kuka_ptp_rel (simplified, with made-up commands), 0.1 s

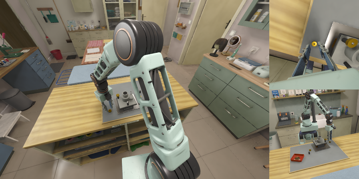R joints -19 32 16 106 -12 44 0, 441 249 65, 0 0 -100, 65 -76 0, 34. Torso joints 369. Base. Camera 1 122 649, 71 -11 -69, -16 -99 0

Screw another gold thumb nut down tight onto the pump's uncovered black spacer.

PTP_REL {A1 -0.23, A2 0.59, A3 -0.20, A4 0.24, A5 -0.24, A6 -0.83, A7 0.27}
